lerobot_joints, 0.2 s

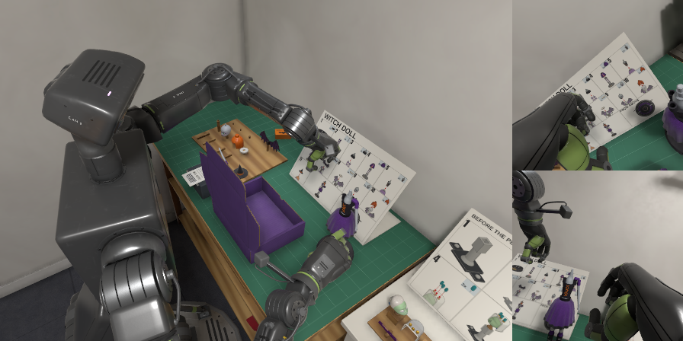R joints 5 58 -18 133 17 -24 63, 463 -161 276, 53 58 -62, 73 6 68, 11, tips 18 28 107, 18 65 108, 7 44 74, -10 40 66, -22 39 60. L joints 100 24 -97 92 61 -85 84, 575 92 280, 0 4 -100, -96 -26 -1, 27, tips 16 -18 108, 16 -75 108, 6 -44 74, -10 -40 66, -22 -39 60. Torso joints 459. Base. Camera 142 -552 954, 24 70 -68, 94 -33 -1
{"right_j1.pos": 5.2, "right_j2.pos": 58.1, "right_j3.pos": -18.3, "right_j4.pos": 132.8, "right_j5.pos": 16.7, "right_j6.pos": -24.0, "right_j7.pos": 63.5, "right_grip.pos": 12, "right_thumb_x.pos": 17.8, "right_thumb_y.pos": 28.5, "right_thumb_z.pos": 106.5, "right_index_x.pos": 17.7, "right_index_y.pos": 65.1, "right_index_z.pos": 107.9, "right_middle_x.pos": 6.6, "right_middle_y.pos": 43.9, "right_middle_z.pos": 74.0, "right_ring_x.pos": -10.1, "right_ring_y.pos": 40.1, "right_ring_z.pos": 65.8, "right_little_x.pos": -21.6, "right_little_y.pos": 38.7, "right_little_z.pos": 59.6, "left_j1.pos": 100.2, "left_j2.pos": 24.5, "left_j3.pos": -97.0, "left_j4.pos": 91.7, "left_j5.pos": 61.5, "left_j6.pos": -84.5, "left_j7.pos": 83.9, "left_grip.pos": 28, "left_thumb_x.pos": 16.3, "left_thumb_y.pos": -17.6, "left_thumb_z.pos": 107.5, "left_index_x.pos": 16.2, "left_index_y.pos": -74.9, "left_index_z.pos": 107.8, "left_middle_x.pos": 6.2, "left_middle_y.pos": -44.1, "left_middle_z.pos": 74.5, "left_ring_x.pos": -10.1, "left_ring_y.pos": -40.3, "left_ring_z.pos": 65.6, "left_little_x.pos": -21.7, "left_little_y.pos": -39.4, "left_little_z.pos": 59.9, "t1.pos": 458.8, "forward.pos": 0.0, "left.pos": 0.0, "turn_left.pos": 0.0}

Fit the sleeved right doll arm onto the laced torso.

{"right_j1.pos": 5.3, "right_j2.pos": 58.0, "right_j3.pos": -18.3, "right_j4.pos": 132.8, "right_j5.pos": 16.8, "right_j6.pos": -24.1, "right_j7.pos": 63.5, "right_grip.pos": 11, "right_thumb_x.pos": 17.7, "right_thumb_y.pos": 28.4, "right_thumb_z.pos": 106.5, "right_index_x.pos": 17.7, "right_index_y.pos": 64.9, "right_index_z.pos": 107.9, "right_middle_x.pos": 6.6, "right_middle_y.pos": 43.2, "right_middle_z.pos": 73.3, "right_ring_x.pos": -10.2, "right_ring_y.pos": 40.1, "right_ring_z.pos": 65.7, "right_little_x.pos": -21.3, "right_little_y.pos": 38.7, "right_little_z.pos": 59.7, "left_j1.pos": 99.2, "left_j2.pos": 32.9, "left_j3.pos": -98.4, "left_j4.pos": 97.3, "left_j5.pos": 59.8, "left_j6.pos": -82.0, "left_j7.pos": 81.8, "left_grip.pos": 16, "left_thumb_x.pos": 17.2, "left_thumb_y.pos": -25.4, "left_thumb_z.pos": 106.5, "left_index_x.pos": 16.8, "left_index_y.pos": -68.0, "left_index_z.pos": 107.5, "left_middle_x.pos": 6.2, "left_middle_y.pos": -44.1, "left_middle_z.pos": 74.5, "left_ring_x.pos": -10.1, "left_ring_y.pos": -40.3, "left_ring_z.pos": 65.2, "left_little_x.pos": -21.5, "left_little_y.pos": -39.4, "left_little_z.pos": 60.0, "t1.pos": 458.6, "forward.pos": -0.1, "left.pos": 0.1, "turn_left.pos": 0.0}
